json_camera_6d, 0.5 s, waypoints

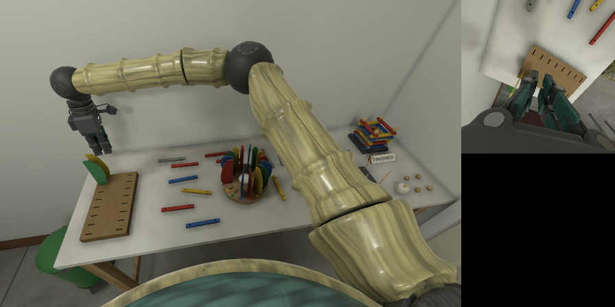R -441 -19 724, -4 74 67, 39 63 -67, 12. Base. Camera 729, 0 -69 -73
{"arm": {"position": [-0.441, -0.019, 0.724], "rotation": [0.921, -0.231, 0.313, 0.387, 0.633, -0.671], "gripper": 0.012}, "base": [0.000, 0.000, 0.000]}

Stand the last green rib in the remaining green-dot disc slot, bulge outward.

{"arm": {"position": [-0.500, 0.001, 0.733], "rotation": [0.984, -0.071, 0.167, 0.169, 0.686, -0.708], "gripper": 0.012}, "base": [0.000, 0.000, 0.000]}
